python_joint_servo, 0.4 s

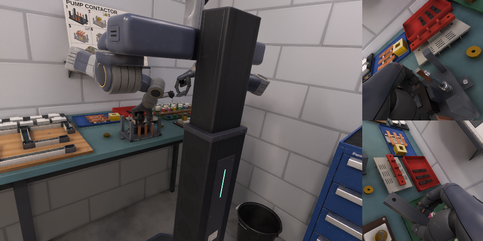R joints 90 85 -70 113 101 -74 -13, 401 -305 181, 0 1 -100, 82 58 0, 18, tips 17 29 124, 24 63 126, 5 62 125, -10 43 56, -22 42 51. L joints 1 91 -108 120 50 -95 124, 332 -21 44, 0 0 -100, -100 -2 0, 28, tips 15 -17 124, 15 -76 125, 6 -44 68, -9 -40 60, -21 -40 54. Torso joints 538. Base. Camera -472 450 390, 71 -63 -31, -63 -77 9
right.servo_j([1.570, 1.476, -1.217, 1.968, 1.763, -1.297, -0.219])
right.gripper.move(0.018)
right.move_thumb(0.017, 0.029, 0.124)
right.move_index(0.024, 0.063, 0.126)
right.move_middle(0.005, 0.062, 0.125)
right.move_ring(-0.010, 0.043, 0.056)
right.move_little(-0.022, 0.042, 0.051)
left.servo_j([0.018, 1.588, -1.877, 2.102, 0.879, -1.655, 2.171])
left.gripper.move(0.028)
left.move_thumb(0.015, -0.017, 0.124)
left.move_index(0.015, -0.076, 0.125)
left.move_middle(0.006, -0.044, 0.068)
left.move_ring(-0.009, -0.040, 0.060)
left.move_little(-0.021, -0.040, 0.054)
torso.move(0.538)
base.move(0.000, 0.000, 0.000)

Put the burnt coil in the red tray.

right.servo_j([1.570, 1.479, -1.213, 1.968, 1.767, -1.299, -0.218])
right.gripper.move(0.004)
right.move_thumb(0.020, 0.055, 0.115)
right.move_index(0.022, 0.048, 0.121)
right.move_middle(0.006, 0.050, 0.120)
left.servo_j([0.031, 1.639, -1.795, 2.123, 0.957, -1.689, 2.140])
left.gripper.move(0.013)
left.move_thumb(0.018, -0.050, 0.114)
left.move_index(0.019, -0.043, 0.115)
left.move_middle(0.006, -0.044, 0.064)
left.move_ring(-0.009, -0.041, 0.057)
left.move_little(-0.021, -0.040, 0.052)
